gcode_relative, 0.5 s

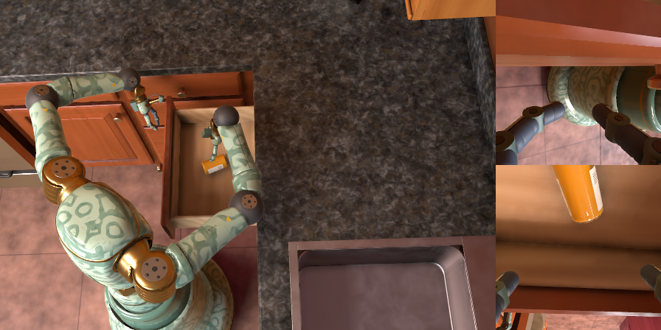R 404 67 868, -29 23 -93, -59 -81 -2, 72, tips 0 -41 96, 0 41 96. L 358 268 796, -10 -54 -84, -67 -58 45, 16, tips 0 14 97, 0 -13 97. Camera 70 -543 2330, 23 31 -92, 70 -71 -6

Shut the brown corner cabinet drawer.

T1 G91 G1 X-8.5 Y-83.0 Z61.9 A-8.3 B-11.9 C3.1 S71.5
T2 G91 G1 X20.4 Y-18.9 Z0.8 A-0.4 B0.5 C1.0 S16.0
